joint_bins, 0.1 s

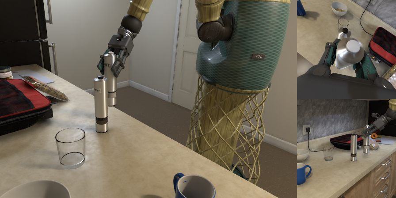R joints 153 14 -59 136 -55 50 31, 464 -671 215, 71 -29 -64, -37 -93 0, 45. Torso joints 721. Camera 1273 -526 434, -93 1 -38, -1 100 5

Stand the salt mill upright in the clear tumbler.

133 116 131 132 132 118 139 82 128
